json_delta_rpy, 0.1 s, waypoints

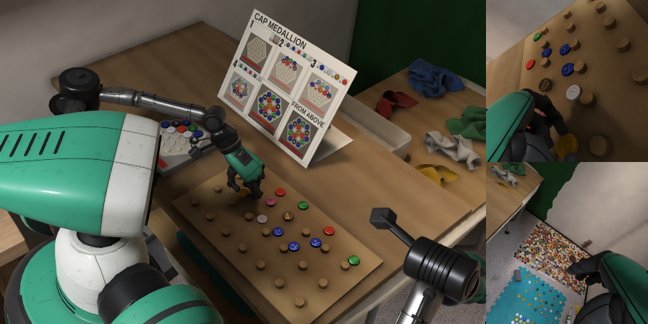R 409 -422 1225, 0 0 -100, 100 0 0, 96, tips 15 -12 123, 21 106 124, 4 106 125, -13 107 122, -28 104 102. L 467 168 888, -1 2 -100, -33 94 2, 13, tips 18 -27 107, 18 -65 108, 6 -45 66, -10 -41 59, -22 -41 54. Base. Camera -70 -586 1914, 41 58 -70, 82 -57 0

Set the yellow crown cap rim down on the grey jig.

{"right": {"position": {"x": 0.6, "y": -0.1, "z": 1.0}, "rotation": {"roll": -0.1, "pitch": 0.2, "yaw": 0.0}}, "left": {"position": {"x": -8.9, "y": 91.8, "z": 0.0}, "rotation": {"roll": 0.0, "pitch": -0.3, "yaw": 0.2}, "grip": 0.00, "thumb": {"thumb_x": -1.0, "thumb_y": -1.3, "thumb_z": -1.4}, "index": {"index_x": 0.6, "index_y": 4.2, "index_z": -1.6}, "middle": {"middle_x": 0.0, "middle_y": -0.1, "middle_z": -0.2}, "ring": {"ring_x": 0.2, "ring_y": 0.2, "ring_z": 0.3}, "little": {"little_x": 0.6, "little_y": 0.9, "little_z": 0.7}}, "base": {"forward": 0.0, "left": -0.4, "turn_left": 0.0}}
